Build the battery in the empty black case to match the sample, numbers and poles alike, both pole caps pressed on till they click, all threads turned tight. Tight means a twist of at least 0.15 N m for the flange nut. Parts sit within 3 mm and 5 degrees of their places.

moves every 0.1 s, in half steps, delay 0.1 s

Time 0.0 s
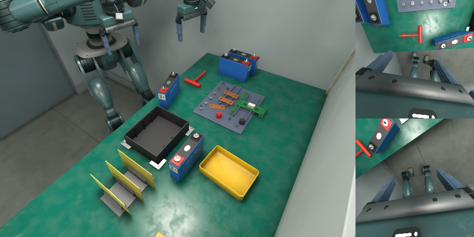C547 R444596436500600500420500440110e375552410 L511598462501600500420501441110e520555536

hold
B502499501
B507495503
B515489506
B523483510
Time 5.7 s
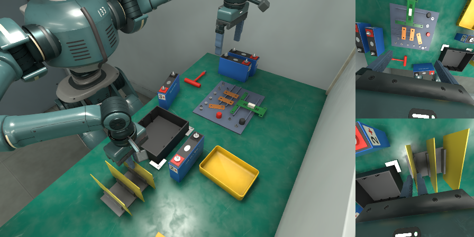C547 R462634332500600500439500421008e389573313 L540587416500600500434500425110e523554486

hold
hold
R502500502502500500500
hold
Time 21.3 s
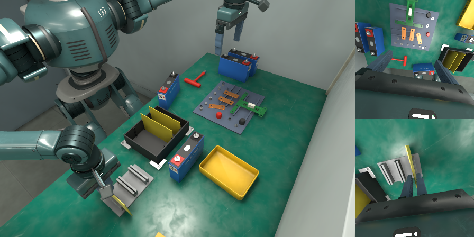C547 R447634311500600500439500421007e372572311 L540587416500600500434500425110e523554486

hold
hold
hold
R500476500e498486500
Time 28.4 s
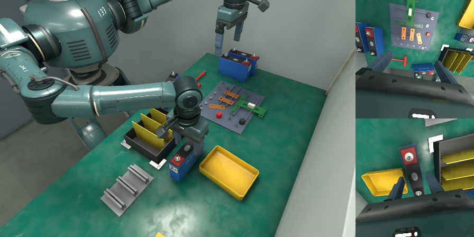C547 R502631343500600500419500559056e428570333 L540587416500600500434500425110e523554486

hold
hold
R500500500500500500460
R500500500500500500460
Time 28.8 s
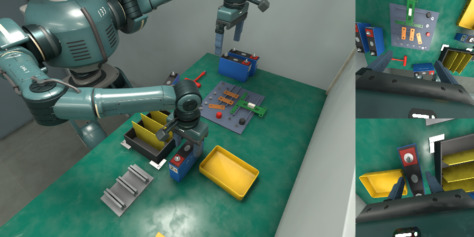C547 R502632343500600500419500559056e428571333 L540587416500600500434500425110e523554486

R500500500500500500460
R500500500500500500460
R500500500500500500490
R500500500500500500490
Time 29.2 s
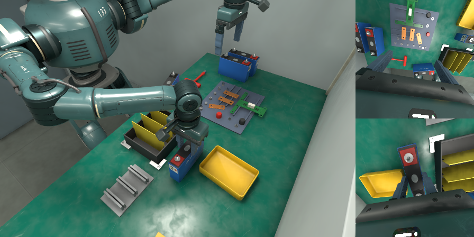C547 R503632343500600500419500559039e428571333 L540587416500600500434500425110e523554486

R500500500500500500490
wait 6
R500474500
R500446500e498466500
R500416502
R495398508500498498500
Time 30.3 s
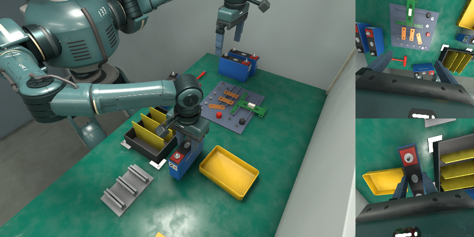C547 R502626343499600500419500559039e428569333 L540587415500600500434500425110e523554486

R486398523500488498500
R477410536500474498500
R473438542500452500500
R473460540500434500500
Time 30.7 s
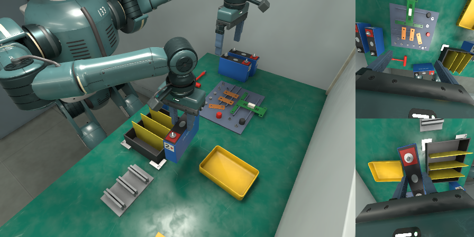C547 R498607348500600500411500546039e425559332 L540587416500600500434500425110e523553486

R471476543500426500500
R468480547500424500500
R464486551500426500500
R464492551502426500500
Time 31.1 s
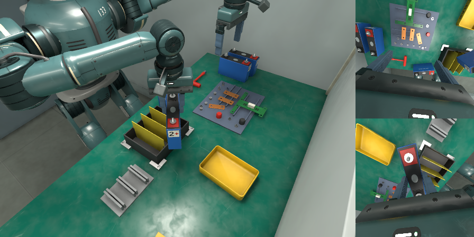C547 R492603357500600499400500497039e422556330 L540587416500600500434500425110e523553486

R466494549502424502500
R470494545500424502500
R473496540500428500500
R477500536500436500500
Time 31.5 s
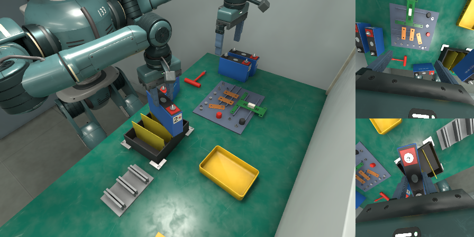C547 R485603367500600500418500442039e421557329 L540587416500600500434500425110e523553486

R475506534500460500500e498500498
R477508534e500500500
R486502521
hold
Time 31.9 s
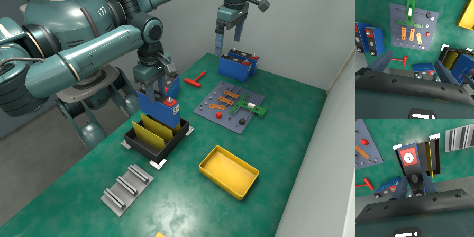C547 R480606375500600500440500420039e421558328 L540587416500600500434500425110e523553486

R500494500500500500500
hold
R498496500
R498508500
R498524500500498498500
